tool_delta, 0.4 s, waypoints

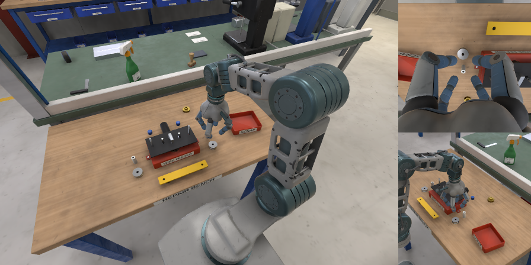R 58 561 494, 0 100 1, -93 -1 36, 52, tips 0 -36 157, 36 0 157, 0 36 158, -36 0 157. Base. Camera 687, 0 76 65, 100 0 0

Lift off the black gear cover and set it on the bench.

R514530467500500500487t500506500i494500500m500493500r507500500 B500500500
